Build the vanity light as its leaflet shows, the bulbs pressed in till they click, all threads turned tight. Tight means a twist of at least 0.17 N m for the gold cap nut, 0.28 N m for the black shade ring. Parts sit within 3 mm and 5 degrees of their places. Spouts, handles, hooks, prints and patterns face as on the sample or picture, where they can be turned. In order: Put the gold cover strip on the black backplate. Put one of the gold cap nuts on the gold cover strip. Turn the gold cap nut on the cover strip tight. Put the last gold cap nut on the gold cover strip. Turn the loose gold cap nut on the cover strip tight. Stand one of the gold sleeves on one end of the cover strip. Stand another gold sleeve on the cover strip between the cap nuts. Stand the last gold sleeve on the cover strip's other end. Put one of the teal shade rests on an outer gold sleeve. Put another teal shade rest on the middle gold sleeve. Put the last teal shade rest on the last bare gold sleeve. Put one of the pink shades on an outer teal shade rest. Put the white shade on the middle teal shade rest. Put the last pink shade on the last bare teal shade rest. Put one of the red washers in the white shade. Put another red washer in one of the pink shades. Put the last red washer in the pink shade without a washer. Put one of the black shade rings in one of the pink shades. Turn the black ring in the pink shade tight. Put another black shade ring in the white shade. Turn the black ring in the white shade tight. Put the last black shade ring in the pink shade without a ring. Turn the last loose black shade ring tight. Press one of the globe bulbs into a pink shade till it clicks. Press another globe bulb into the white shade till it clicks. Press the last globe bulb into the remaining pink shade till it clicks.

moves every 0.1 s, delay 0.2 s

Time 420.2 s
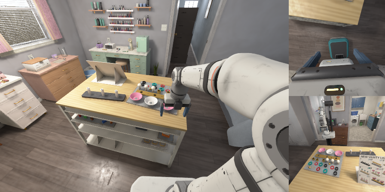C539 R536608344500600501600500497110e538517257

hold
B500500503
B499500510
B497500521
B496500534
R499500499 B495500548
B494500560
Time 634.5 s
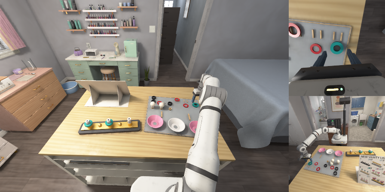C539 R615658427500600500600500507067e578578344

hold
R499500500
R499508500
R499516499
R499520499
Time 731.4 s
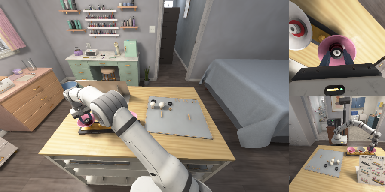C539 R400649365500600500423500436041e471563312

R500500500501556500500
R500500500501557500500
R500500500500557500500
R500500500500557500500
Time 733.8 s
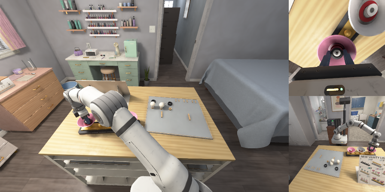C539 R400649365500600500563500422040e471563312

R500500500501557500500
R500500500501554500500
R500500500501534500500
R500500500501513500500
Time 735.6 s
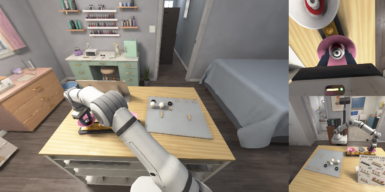C539 R400650365500600500487500401049e471563312

R500500501499443500500
R500500500500443500500
R500499499500442500500
R500499499500442500500
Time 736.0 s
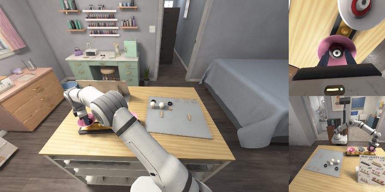C539 R400650365500600500572500431049e471563312

R500500501499443500500
R501500501499443500500
R500500500500443500500
R500500499500443500500
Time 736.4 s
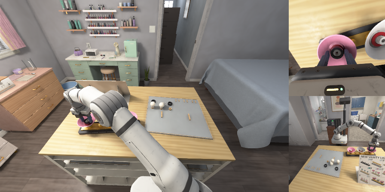C539 R400650365500600500600500507049e471563313

R500500499500443500500
R500500500500443500500
R500499500500443500500
R500499500500443500500
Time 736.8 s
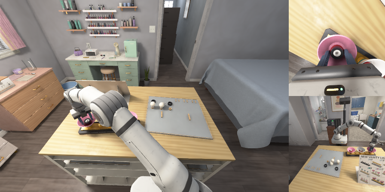C539 R400650365500600500561500579049e471563312

R500500500500443500500
R500500500500443499500
R500500500500442499500
R500500500499442500500
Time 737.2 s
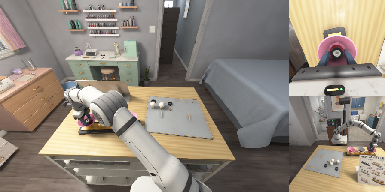C539 R400650365500600500483500598049e471563312

R501500500499443500500
R501500500500443500500
R500499500500443500500
R500499500500443500500
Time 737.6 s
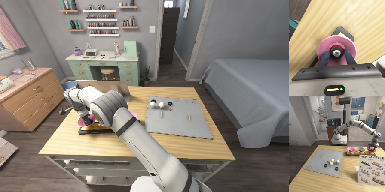C539 R400650365500600500415500553049e471563312

R500500500499443500500
R500500500499443500500
R500500500500447500500
R500500500500466500500
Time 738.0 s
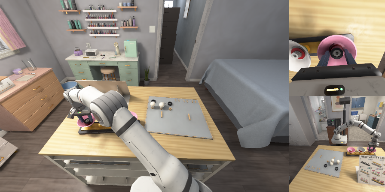C539 R400650365500600500404500472049e471564312

R500499499500487500500
R500500500
R500500500500500500488
hold
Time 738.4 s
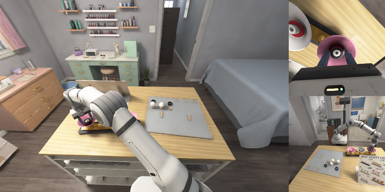C539 R400650365500600500423500436049e471563312

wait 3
R500500500500500500496
hold
hold
R500500500500523501500
R500500500500547501500
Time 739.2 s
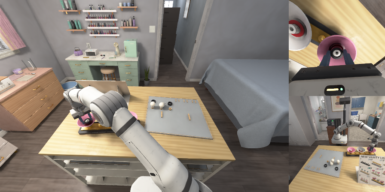C539 R400650365501600500423501436041e471564312

R500500500500557500500
R500500500500557500500
R500500500500557500500
R500500500501557500500
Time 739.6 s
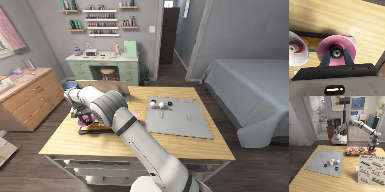C539 R400650365500600500401500484041e471563312

R500500500501557500500
R500500500500557500500
R500500500500557500500
R500500500500558500500
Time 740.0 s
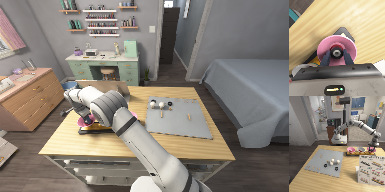C539 R400650365500600500422500563040e471563312

R500500500500558500500
R500500500501557500500
R500500500501557500500
R500500500500557500500
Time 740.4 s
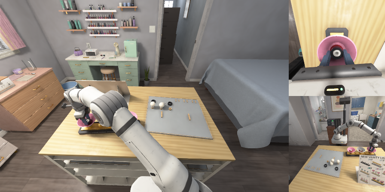C539 R400650365500600500495500600040e471563312

R500500500500557500500
R500500500501557500500
R500500500501558500500
R500500500501558500500
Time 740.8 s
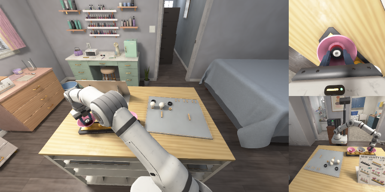C539 R400650365500600500570500571040e471564313

R500500500500557500500
R500500500500557500500
R500500500501557500500
R500500500501557500500
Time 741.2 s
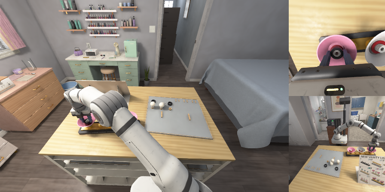C539 R400650365500600500599500485040e471563313

R500500500500557500500
R500500500500557500500
R500500500500558500500
R500500500500558500500
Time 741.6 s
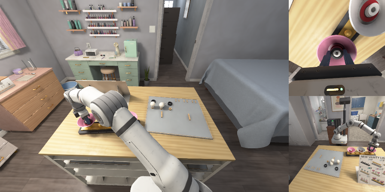C539 R400650365500600500555500416040e471563312

R500500500500557500500
R500500500501553500500
R500500500500534500500
R500500500500513500500
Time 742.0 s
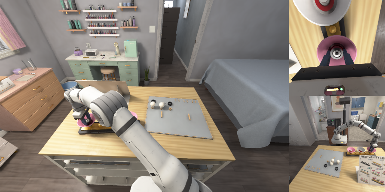C539 R400650365500600500475500403040e471564313

hold
hold
R500500500500500500510
R500500500500500500509
hold
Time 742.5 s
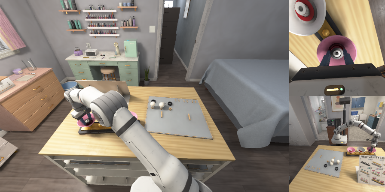C539 R400650365500600500456500410040e471564313

hold
R500499500500496500500
R500499500500477500500
R500499500500456500500
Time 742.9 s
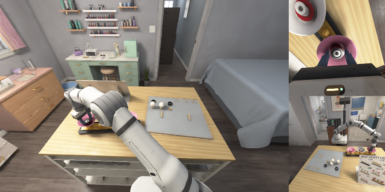C539 R400650365500600500456500410049e471564313

R500500499500445500500
R500500499500443500500
R500500500500443500500
R500500500500443500500
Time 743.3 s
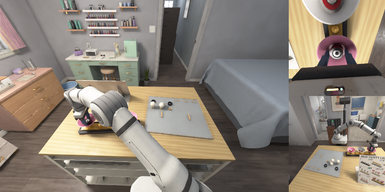C539 R400650365500600500518500402049e471564312

R500500500499443500500
R500499500499442500500
R501499500500442500500
R501500500500443500500
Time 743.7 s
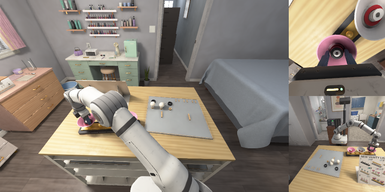C539 R400650365500600500585500447049e471564312

R500500500500443500500
R499500500500443500500
R500500500500443500500
R500499500500443500500
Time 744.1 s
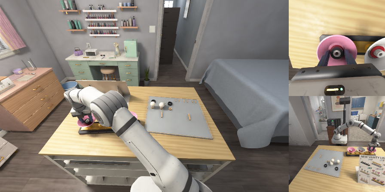C539 R400650365500600500596500528049e471563312

R500500500499443499500
R500500500499443499500
R500500500500443500500
R501499500500443500500
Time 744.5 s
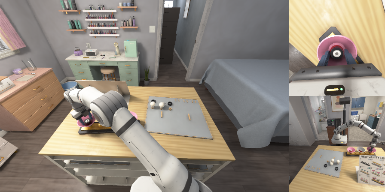C539 R400650365500600500534500594049e471564313

R501499499500443500500
R500500500499443500500
R500500500499442500500
R500500500500442500500
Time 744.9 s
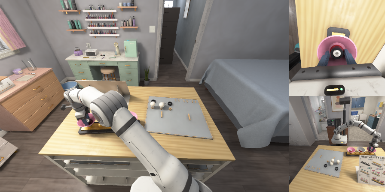C539 R400650365500600500453500588049e471564312

R500500499500443500500
R500500500500443500500
R500500500499443500500
R500500500499443500500
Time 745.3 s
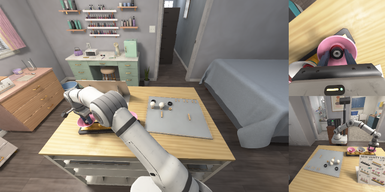C539 R400650365500600500406500534049e471564312

R500499500500443500500
R500500500500447500500
R500500500500466500500
R500500500500487500500
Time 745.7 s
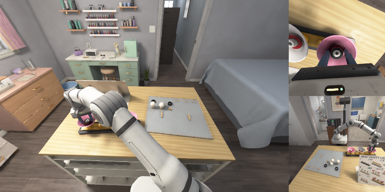C539 R400650365500600500416501446049e471564312

hold
R500499500500500500488
hold
hold
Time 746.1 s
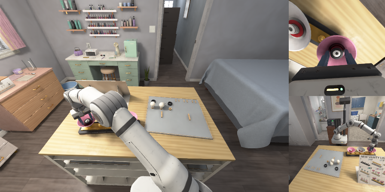C539 R400650365500600500423501436049e471564312

hold
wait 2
R500500499500500501496
hold
hold
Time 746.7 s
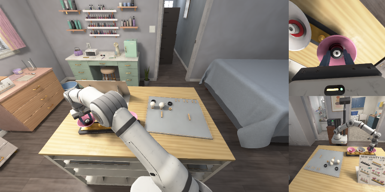C539 R400650365500600500423501436041e471563312

R500500499499523500500
R500500499499545500500
R500500499500555500500
R500500499500556500500
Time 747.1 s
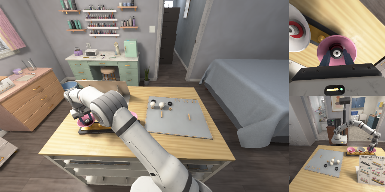C539 R400650365500600501416500446041e471563312

R500500499500556500500
R500500499500555500500
R500500499500555500500
R500500499501556500500
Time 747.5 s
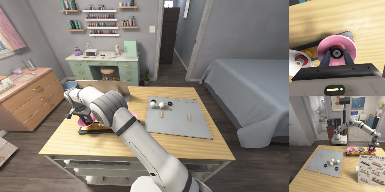C539 R400650365500600500406500533041e471564312

R500500499501556500500
R499500499500556500500
R499500500500555500500
R499500500500555500500
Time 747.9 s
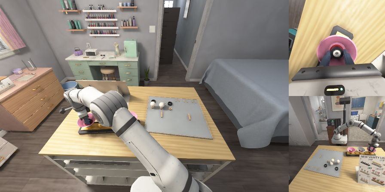C539 R400650365500600500459500591041e471564312

R499500500501556501500
R499500500501556501500
R500500500501555500500
R500500500500555500500
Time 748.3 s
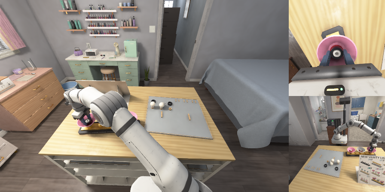C539 R400651365500600500538500592041e471564312

R500500500501556500500
R500500500501556500500
R500500500501556500500
R500500500500556500500
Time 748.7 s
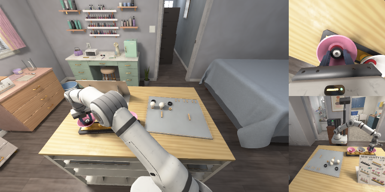C539 R400651365500600500589500545041e471564312

R500500500500555500500
R500500500500555500500
R500500500501556500500
R500500500501556500500
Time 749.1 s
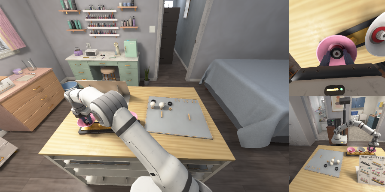C539 R400651365500600500594500466041e471564313

R500500500500556500500
R500500500500553500500
R500500500500536500500
R500500500500518500490
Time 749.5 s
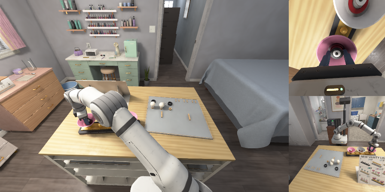C539 R400651365500600500541500409042e471564312

R501500500500511500490
R501500500500511500490
hold
R500500500500504500500
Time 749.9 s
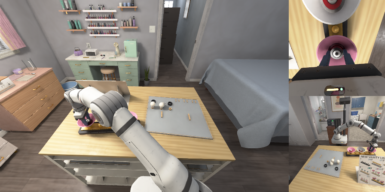C539 R400651365500600500506500400041e471564313

hold
hold
hold
hold
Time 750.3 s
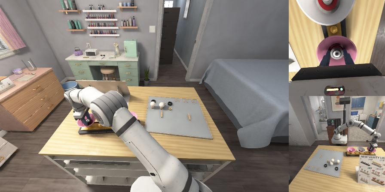C539 R400651365500600500500500400041e471564313

R500500500500515500506
R500500500500528500500
R500500500500524500500
R500500500500513500492
R500500500500510500500
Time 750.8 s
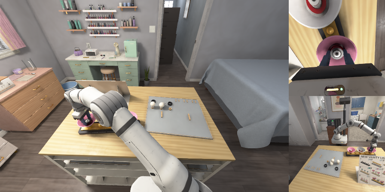C539 R400651365500600500476500403041e471564313

R500500500500511500500
hold
hold
R500500500500503500500
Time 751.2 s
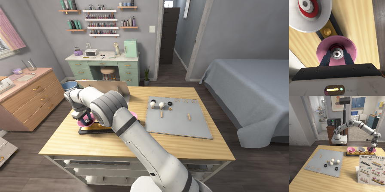C539 R400651365500600500464500407041e471564313

hold
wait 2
R500500500500502500510
R500500500500502500508
hold
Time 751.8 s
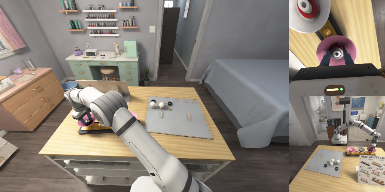C539 R400651365500600500463500407041e471564313

hold
hold
hold
R500500500500487500500
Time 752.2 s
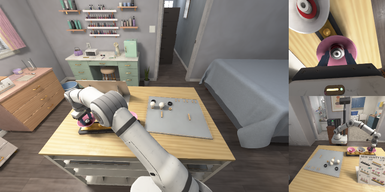C539 R400651365500600500462500408049e471564313

R500500500500465500500
R500500500500449500500
R500500499500444500500
R500499499500455500500
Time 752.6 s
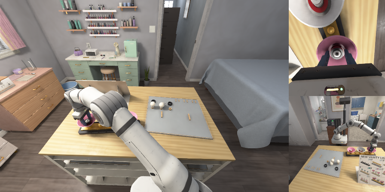C539 R400651365500600500494500400049e471564313

R500499500500477500500
hold
hold
R500500500500501500489
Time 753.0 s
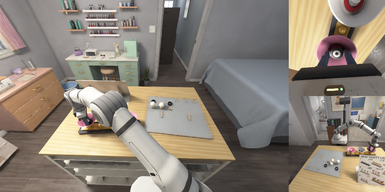C539 R400651365500600500544500410049e471564312

hold
R500500500500500500500
hold
hold
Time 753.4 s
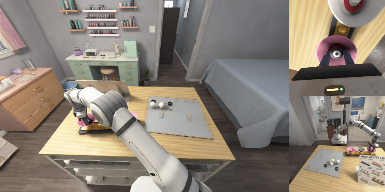C539 R400651365500600500543500410042e471564312

R500500500500500500495
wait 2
R500500500500514500500
R500500500500527500500
R500500500500523500500
R501500500500513500490
R500500500500510500500
